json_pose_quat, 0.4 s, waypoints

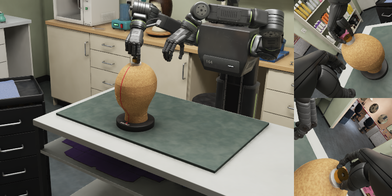R 671 -103 1151, 2 -3 -100, 90 43 1, 7, tips -1 28 104, 24 58 105, 5 38 58, -9 35 52, -18 34 47. L 594 18 1164, 0 0 -100, -87 50 0, 45, tips 13 -10 104, 18 -68 105, 3 -68 106, -11 -69 102, -23 -70 91. Base. Camera 1912 843 1591, -76 -54 -36, -59 81 2
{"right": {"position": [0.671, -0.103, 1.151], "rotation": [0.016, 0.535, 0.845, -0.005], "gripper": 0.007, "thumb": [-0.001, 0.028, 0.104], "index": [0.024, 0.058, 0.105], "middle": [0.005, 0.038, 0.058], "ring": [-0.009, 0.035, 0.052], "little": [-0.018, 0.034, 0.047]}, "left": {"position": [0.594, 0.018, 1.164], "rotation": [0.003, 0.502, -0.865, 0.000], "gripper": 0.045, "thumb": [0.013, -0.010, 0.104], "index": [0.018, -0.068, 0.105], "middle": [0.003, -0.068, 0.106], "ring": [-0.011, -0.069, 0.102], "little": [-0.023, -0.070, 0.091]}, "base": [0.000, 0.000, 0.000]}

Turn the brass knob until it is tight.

{"right": {"rotation": [0.016, 0.535, 0.844, -0.006], "gripper": 0.000, "thumb": [0.016, 0.035, 0.102], "index": [0.013, 0.051, 0.103], "little": [-0.018, 0.034, 0.046]}, "left": {"gripper": 0.046, "index": [0.018, -0.069, 0.105], "middle": [0.003, -0.069, 0.105], "ring": [-0.010, -0.068, 0.102], "little": [-0.023, -0.071, 0.091]}}
